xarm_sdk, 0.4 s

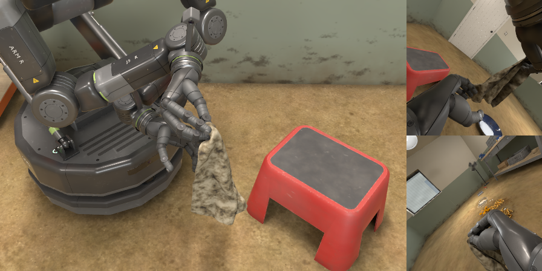R 580 -59 605, 97 -6 -22, -6 -100 0, 0, tips 14 43 125, 22 50 126, 6 50 126, -12 47 122, -28 49 109. L 483 -45 420, 84 -52 -17, -53 -85 0, 40, tips 15 -19 124, 21 -74 125, 4 -74 125, -13 -75 122, -28 -77 109. Camera 967 -396 1103, -54 46 -71, 67 74 -3
right.set_servo_cartesian([580.1, -59.1, 605.0, 178.8, -77.3, -2.4])
right.set_gripper_position(0)
right.move_thumb(13.8, 43.0, 124.6)
right.move_index(21.6, 49.9, 125.5)
right.move_middle(5.5, 50.4, 126.1)
right.move_ring(-12.3, 47.0, 121.5)
right.move_little(-27.7, 49.2, 109.2)
left.set_servo_cartesian([482.5, -45.0, 420.5, 178.9, -80.3, -31.0])
left.set_gripper_position(354)
left.move_thumb(15.1, -19.1, 124.4)
left.move_index(20.8, -74.0, 125.0)
left.move_middle(4.3, -74.2, 125.0)
left.move_ring(-12.5, -74.8, 121.8)
left.move_little(-27.9, -76.8, 109.3)

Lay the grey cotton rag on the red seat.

right.set_servo_cartesian([586.8, -59.3, 604.3, 179.2, -77.7, -9.2])
right.move_thumb(21.3, 85.6, 98.2)
right.move_index(18.3, 24.3, 112.6)
right.move_middle(4.8, 36.3, 118.3)
right.move_ring(-12.3, 46.7, 121.5)
right.move_little(-27.7, 50.0, 109.2)
left.set_servo_cartesian([484.9, -50.7, 419.5, 181.2, -79.9, -31.1])
left.set_gripper_position(353)
left.move_thumb(15.0, -19.2, 124.4)
left.move_middle(3.8, -75.0, 125.6)
left.move_little(-27.8, -77.0, 109.3)
